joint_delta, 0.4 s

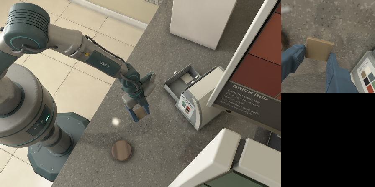R joints -28 40 104 -37 24 90, 595 237 112, 34 -9 -94, 48 87 9, 46. Torso joints 329. Camera 771 -115 1186, -20 36 -91, 90 45 -2

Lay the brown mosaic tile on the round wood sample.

R596466578443444501494
